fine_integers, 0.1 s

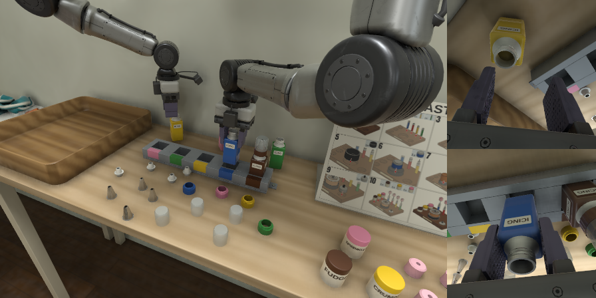R 204 -53 118, 0 0 -100, -3 -100 0, 39. L 302 198 124, 0 0 -100, -80 -59 0, 56. Base. Camera -349 -199 422, 82 25 -51, 33 -94 6
20359,-5339,11752,-31401,472,-18,3908,30244,19820,12372,28025,-14137,-17,5600,0,0,0

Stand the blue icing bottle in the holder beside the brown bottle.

20180,-5434,11346,-31393,581,-16,3600,32444,19915,11672,28443,-13275,-16,5600,0,-9,-1
